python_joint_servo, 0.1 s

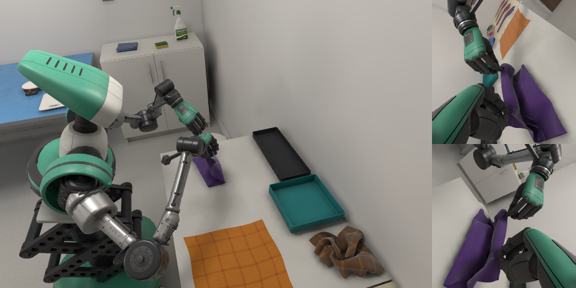R joints 82 54 -45 124 86 -66 -33, 526 -75 118, 43 10 -90, 4 99 13, 0, tips 16 50 120, 23 58 126, 5 52 123, -12 51 122, -27 53 109. L joints 62 32 -21 131 61 -95 -24, 509 88 121, 43 4 -90, -25 97 -7, 0, tips 16 -49 120, 20 -59 125, 5 -53 122, -12 -53 121, -28 -55 109. Torso joints 87. Base. Camera 403 -846 802, 15 77 -63, 97 -24 -5
right.servo_j([1.428, 0.950, -0.791, 2.157, 1.504, -1.144, -0.574])
right.gripper.move(0.000)
right.move_thumb(0.016, 0.050, 0.120)
right.move_index(0.023, 0.058, 0.126)
right.move_middle(0.005, 0.052, 0.123)
right.move_ring(-0.012, 0.051, 0.122)
right.move_little(-0.027, 0.053, 0.109)
left.servo_j([1.085, 0.553, -0.360, 2.284, 1.066, -1.661, -0.420])
left.gripper.move(0.000)
left.move_thumb(0.016, -0.049, 0.120)
left.move_index(0.020, -0.059, 0.125)
left.move_middle(0.005, -0.053, 0.122)
left.move_ring(-0.012, -0.053, 0.121)
left.move_little(-0.028, -0.055, 0.109)
torso.move(0.087)
base.move(0.000, 0.000, 0.000)

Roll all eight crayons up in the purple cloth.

right.servo_j([1.390, 0.997, -0.776, 2.219, 1.494, -1.106, -0.563])
right.move_thumb(0.018, 0.065, 0.112)
right.move_index(0.020, 0.042, 0.119)
right.move_middle(0.004, 0.049, 0.122)
right.move_little(-0.027, 0.054, 0.109)
left.servo_j([1.052, 0.570, -0.362, 2.347, 1.047, -1.657, -0.400])
left.move_thumb(0.018, -0.063, 0.113)
left.move_index(0.020, -0.043, 0.119)
left.move_middle(0.005, -0.051, 0.121)
left.move_little(-0.028, -0.056, 0.109)
